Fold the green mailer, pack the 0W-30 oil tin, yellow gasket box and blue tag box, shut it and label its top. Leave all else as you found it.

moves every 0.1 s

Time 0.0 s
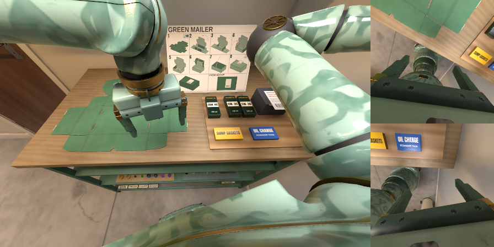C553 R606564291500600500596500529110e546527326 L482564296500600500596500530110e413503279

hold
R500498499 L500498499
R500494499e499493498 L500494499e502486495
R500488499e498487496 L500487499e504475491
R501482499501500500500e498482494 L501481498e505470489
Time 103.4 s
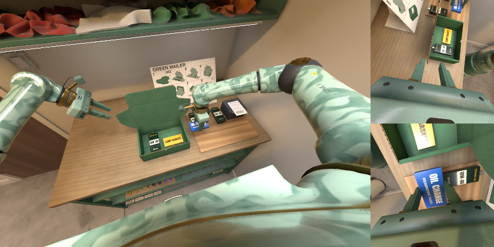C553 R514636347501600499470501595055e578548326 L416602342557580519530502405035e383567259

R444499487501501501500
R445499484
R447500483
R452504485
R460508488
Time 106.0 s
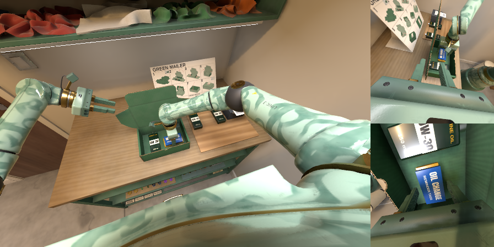C553 R481654338500600500471500596071e543563324 L423597346577558525530501405035e386571260

R503451500499500501500 L528483513509500468500
R508452502498500503464e521467512 L530487512509499469500
R519459505497500507500e538473509 L533493512509499470500e536528510
R530466509496500510500 L532497511508499473500e542526512
R538473512496500512500 L523500506505500484500e529516508
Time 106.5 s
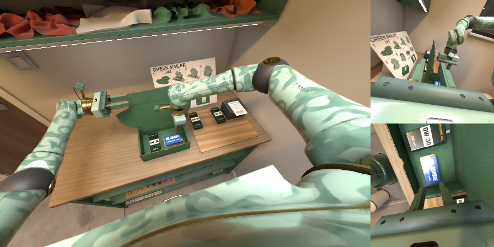C553 R490630341488599496471500596035e560549329 L440591352595502530530499405035e402584265

R540476513495500513500 L510500501502500494465
R536474515495500513500
R532471518495500513500 L499499497502500501500
R529468522496500512500 L502501491513500504500
R527466523496500512500 L505502484525500508500
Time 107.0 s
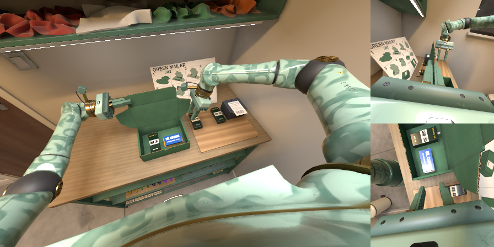C553 R508615351466593489471500596035e587546323 L441591350595500530530512405002e405587264

R525465523495500513500 L506505479534499511500
R522467523495500513500 L506508479539499513500
R510479522497500510500 L505510484540500513500
R497491522498500507500 L504512488541500513500
R489498522498500505500 L503515490542500513500
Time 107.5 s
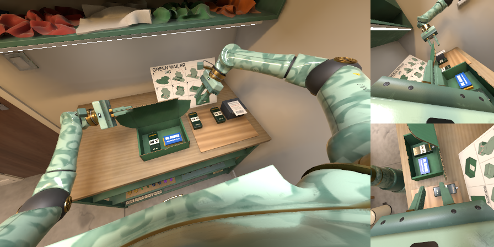C553 R513603363449585483470501596035e593545321 L444595342595500530519576438002e409596256

R488497522498500505500 L503517492542500513500
R489497522498500505500 L503518494540500513500
R489497520499501505500 L502519495540500512500
R492499513499501503500 L501519498538500512500
L500518500534500511500
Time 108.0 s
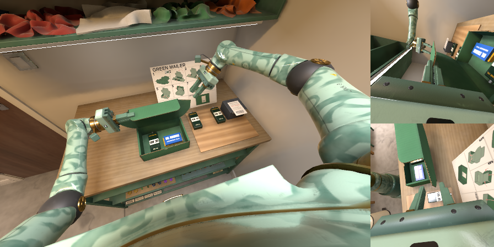C553 R509602372443580481471502596035e583548325 L445602339595500530498600507002e417600255

L500513500521500507500
L500507500506500501500
L500500501487500495500
L499493503471500490500
L498489505463501488500
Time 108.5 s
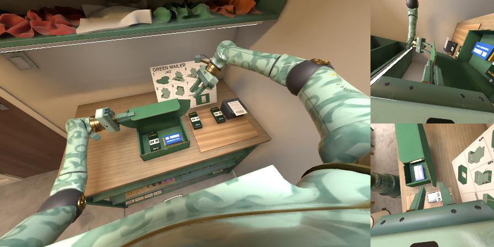C553 R509602372443580481471502596035e583548325 L445602340595500530500600501002e417600256

L498488508461501487500
L497488510462501488500
L497490511465501489513
L498494507478500493500
L499497502492500497500
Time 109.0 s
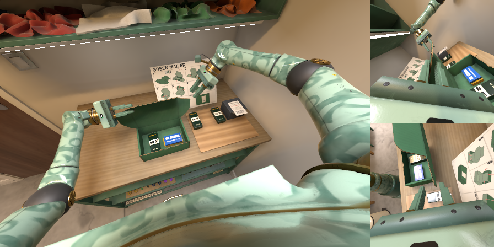C553 R509602372443580481471502596035e583548324 L443596344595500530517581444015e411595258

hold
L500499499500500500521
hold
L498500499
L485500495495498502500
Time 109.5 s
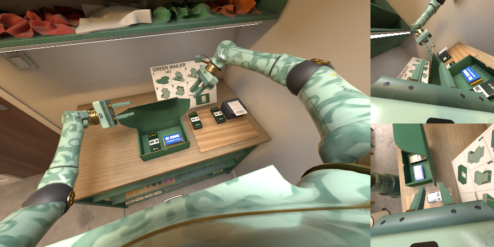C553 R509602372443580481471502596035e583548324 L443596344595500530517581444036e411595258

L473500491489496505500
L471500491482493509500
L476501494476491512500
L480503497473490514500
L481504499472490514500
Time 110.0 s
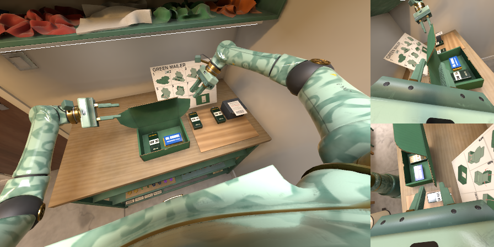C553 R509602372443580481471502596035e583548325 L429597341587533538514556418036e398592251

L481505501473490514500
R500499500 L481506503473489514500
L481507504473489514500
L482507505473490513500
L484507505475491512500
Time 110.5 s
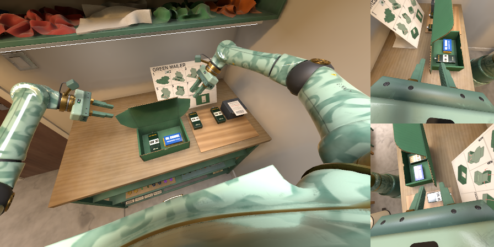C553 R509602372443580481471502596035e583548325 L419601343567569527523516404036e388578256

L486506505478492511500
L490504503484494508500
L495501501491497505500
L498500500
hold
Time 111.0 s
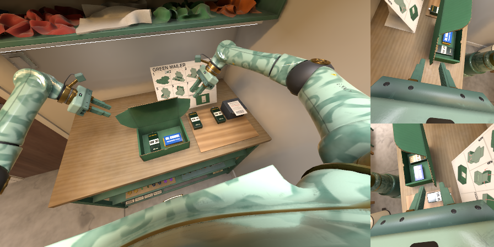C553 R509602372443580481471502596035e583548325 L415602345558580517529499404036e388569264

L500500499500499501500
hold
L500500499500500500500
hold
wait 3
L501499499
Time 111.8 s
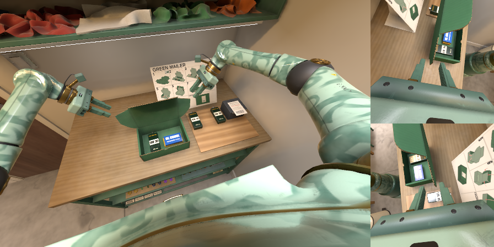C553 R509602372443580481471502596035e583548325 L415602345558580517530499405036e388570264

L501499498
hold
hold
hold
R491511497501499501500e495503501 L508511501501500500500
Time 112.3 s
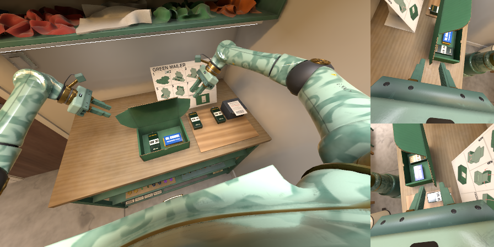C553 R509602372443580481471502596035e583548325 L415602344558580517530499405036e388570263

R482523495502499501500 L516522503502499500500
R478529494502499500500 L521528504
R481526495502499500500 L519526504501499501500
R488516497 L511516502501499501500
L504505500
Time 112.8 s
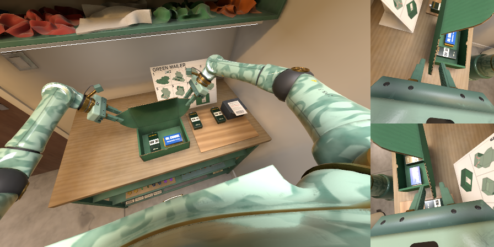C553 R500614370443580482469499595035e577554325 L424614346557580520531501405036e393577263

R500499499
L500499499
hold
R500500500500500500464 L500499500500500500464
hold
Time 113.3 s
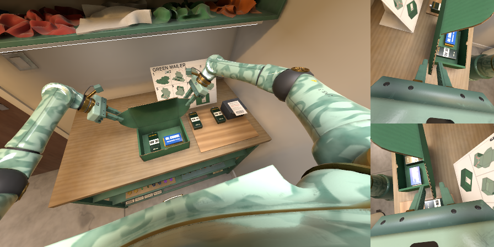C553 R500614370443580483469499595035e577554325 L424614346557580520531501405024e393577263

hold
hold
hold
hold
R501499496501508501500 L502500496501492500500
R502500493501516501500 L503500492501484500500
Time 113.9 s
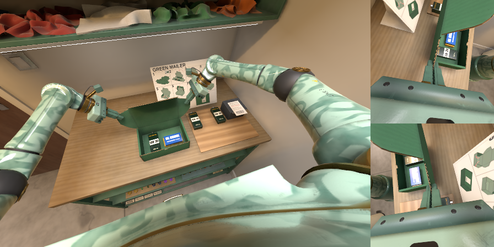C553 R500614369442580485473498596002e579554324 L424614345556580523536502407002e392578261

R503500490501519501500 L504500490501481500500
R502500490501519501500e524491493 L504500491501481500500
R502500491501519501500 L504500493501481499500
R501501492501519501500 L504500493501481499500
R501501492501519501500 L505500493501481499500
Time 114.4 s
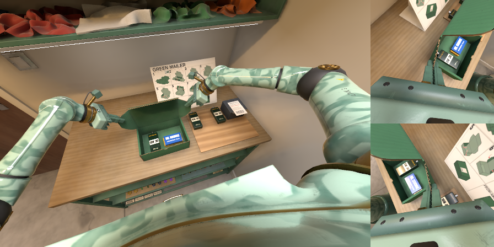C553 R500614365439579506505496600002e591549321 L426614342546579542563505422002e387583248

R501501491501519501500 L505500493501481499500
R500501491501519501500 L505501493501481499500
R500502491501518501500 L506501493502482500500e505512487
R500503490503518502500 L506502492503482500500e509515486
R500504489504518503500 L507503491504482500500
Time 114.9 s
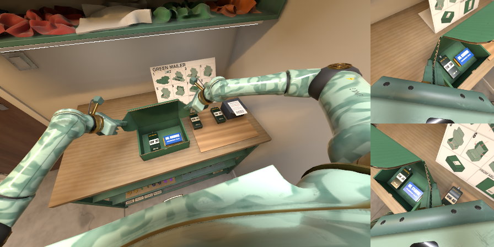C553 R500615360443575532542493591002e596549318 L429615338527575560587508452002e389589239

R499505489505518503500 L507504492505482500500
R499505489505518503500 L507504492505482499500
R498506490504518504500 L507504493505482499500
R498506491504517504500 L507504494505482499500
R498506492504517504500 L507505494505482498500
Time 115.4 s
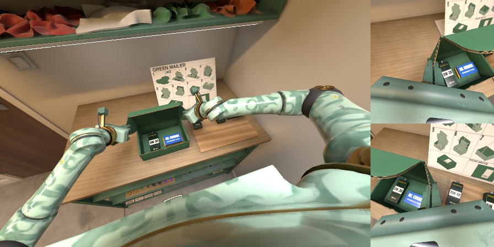C553 R498616355451567557570490571002e595562315 L434617334505566575598510484002e399600231

R498506492504517505500 L507505495506483498500
R497507492504518506500 L507505495506483498500
R497507492504518506500 L507505495506483497500
R497507492504517506500 L507506496506482496500
R496507493504516506500 L507506497506482496500
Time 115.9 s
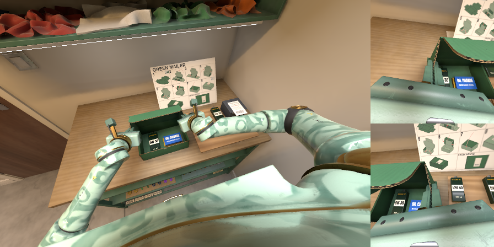C553 R497618351464557574588495548002e588578310 L437619332486556581599506513002e416610225

R496508494504516507500 L506506497506484496500
R497509494505515507500e481525487 L505507496507486497500
R500512492510509506500e490519486 L504511493511491500500
R503516490515503505500e498515485 L503514490514496503500
R506518490517501504500e500514485 L502516488515499505500
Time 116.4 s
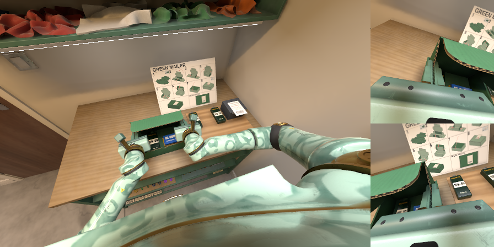C553 R495623346473537589596503528002e581590303 L441624329468536588594497535002e426613217

R506519491517500504500e498514486 L502517489515500507500
R506520493517499503500e496513487 L501518491515501508500
R506519494516499502500e494512488 L500517493514502508500
R505513495510499500500 L500512495508502505500
R503506498503501499500
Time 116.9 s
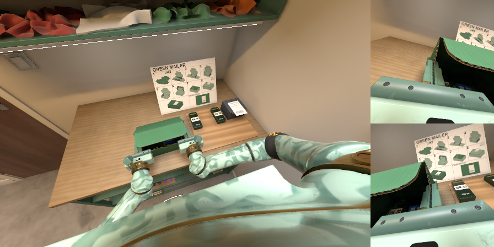C553 R497631342468508594595500532002e580595298 L442631325469507595595500531002e423612212

hold
R502503500
hold
hold
R502503500499501499520
hold
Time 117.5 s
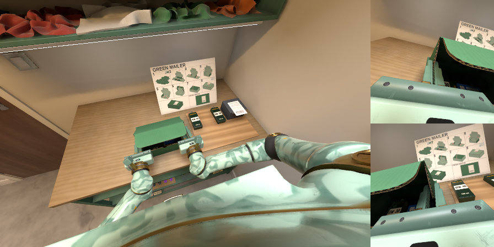C553 R497632342468508595595500532022e580595297 L442632325469508595595500531002e423612212

hold
hold
R504497490
R514494472
R522489473496500500500
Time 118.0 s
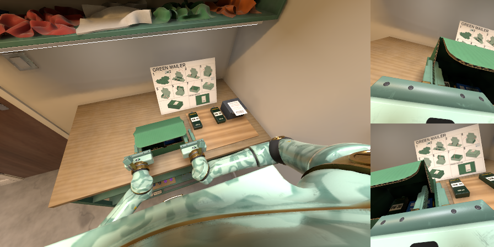C553 R501630335469510595595500531022e583596294 L442632325469508595595500531002e423612212

R525484493489500501500e531482504
R524481513484499502500
R522481520482499502500
R520482521481499501500
R516483522481499501500
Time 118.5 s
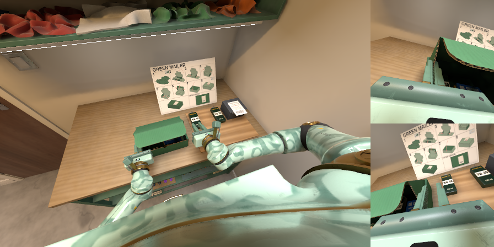C553 R513621342467537587594512531022e599582299 L442631325469508595595500531002e423612212

R504487522481499501500
R487494521481499502500e495479521
R476500520481499502478
R472502518480499501500
R471502516480499501500
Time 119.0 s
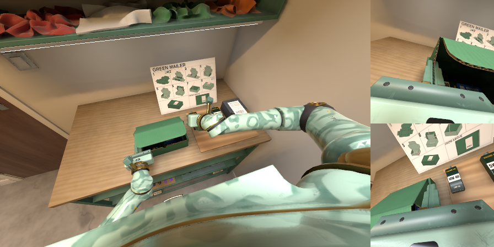C553 R506619351464561570593524527000e597571309 L442631325469508595595500531002e423612212

R472502516481499502500
R471503516481499502500
R471503516480499501500
R470504514480498501500e469486519
R470506511480498502500e468488516
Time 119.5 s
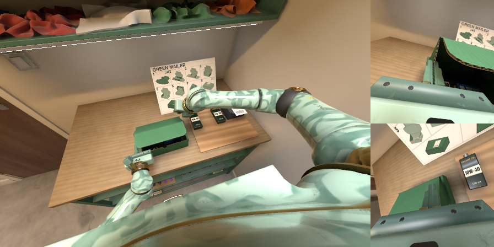C553 R489622361460582541592535518000e582566320 L442632325469508595595500531002e423612212

R471509507481499502500
R471512502481499502500
R470513500481499502500
R470513500481499501500
R473516500483499501500
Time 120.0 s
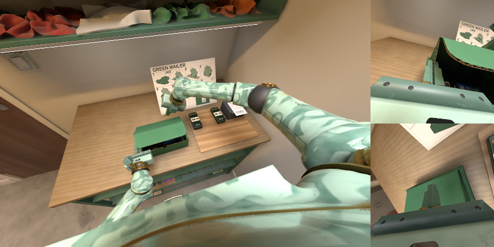C553 R473628362457590510590542506000e562566324 L442632325469508595595500531002e423612212

R477520499487499502500
R484519499491499501500
R491513500495500500500
R496506500
R499502500500500500500
